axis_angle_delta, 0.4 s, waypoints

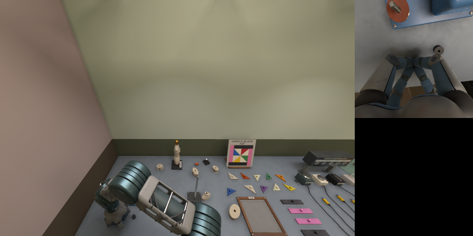R 267 529 30, 0 0 -100, -72 -69 0, 7, tips 0 -12 157, 13 0 157, 0 14 156, -14 0 156. Base. Camera 29 175 868, 85 11 -51, 13 -99 0

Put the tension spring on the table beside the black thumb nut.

position: 0.0 0.0 -0.6; rotation: 0.93 -0.34 -0.12 0.2; gripper: 1.5; thumb: 0.0 -0.4 0.0; index: 0.5 0.0 0.0; middle: 0.0 0.5 0.0; ring: -0.4 0.0 0.0
